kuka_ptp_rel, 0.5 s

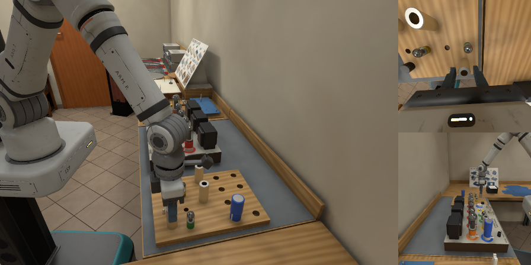R joints 23 35 109 0 36 -39, 524 -201 82, -1 0 -100, 26 -96 0, 41. Torso joints 507. Base. Camera 589 -606 532, 0 88 -48, 100 2 3

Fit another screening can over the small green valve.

PTP_REL {A1 -0.04, A2 1.07, A3 0.06, A4 0.00, A5 -1.09, A6 0.29}
